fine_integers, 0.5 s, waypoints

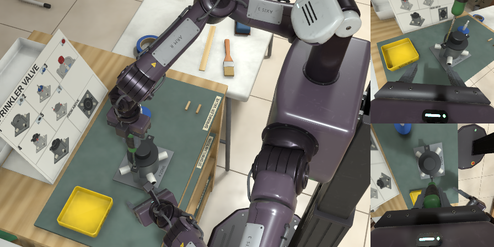R 493 114 250, 0 0 -100, -100 8 0, 29. L 422 215 129, 63 -43 -64, -56 -83 0, 76. Base. Camera 91 801 1434, 19 -55 -81, -94 -35 1
49260,11412,25035,-21240,23124,33,2889,42176,21501,12915,25200,-7771,11793,7566,0,0,0

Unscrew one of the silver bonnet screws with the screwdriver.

49210,11506,24667,-30070,9375,39,35,42226,21507,12914,25194,-7765,11786,7566,-6,-1,2
